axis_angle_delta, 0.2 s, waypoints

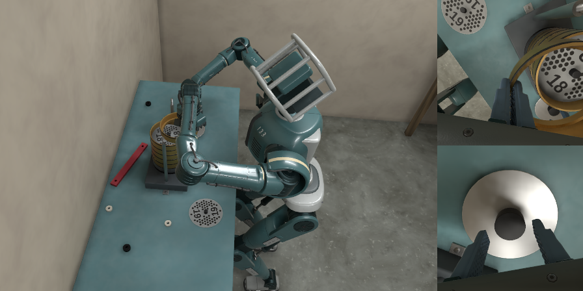R 418 -322 57, 0 0 -100, -77 -64 0, 58. L 376 -14 285, -1 0 -100, 76 -64 -1, 3. Base. Camera 265 1007 1353, 0 -67 -74, -100 -6 5

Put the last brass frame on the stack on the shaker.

right position: 0.0 0.1 0.0; rotation: 0.96 0.27 -0.11 0.1
left position: 3.5 -1.4 -1.2; rotation: -0.54 -0.84 -0.06 0.7; gripper: 0.0
base: 0.0 0.0 0.0
